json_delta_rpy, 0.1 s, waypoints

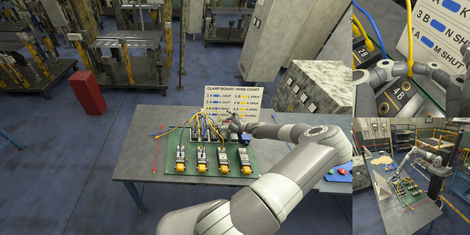R 677 -339 111, 80 36 -48, 45 -89 8, 4, tips 0 -17 157, 30 95 177, 0 11 160, -30 108 170. Base. Head -13 45. Camera 19 138 904, 69 -16 -71, -22 -97 0

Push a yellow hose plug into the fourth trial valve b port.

{"arm": {"position": {"x": 0.6, "y": 1.8, "z": -10.1}, "rotation": {"roll": 0.1, "pitch": -0.7, "yaw": 0.1}, "grip": 0.00, "thumb": {"thumb_x": 0.0, "thumb_y": 18.5, "thumb_z": -11.3}, "index": {"index_x": 0.0, "index_y": -0.1, "index_z": 0.1}, "middle": {"middle_x": 0.0, "middle_y": -29.1, "middle_z": -20.8}, "ring": {"ring_x": 0.0, "ring_y": 0.4, "ring_z": -0.6}}}
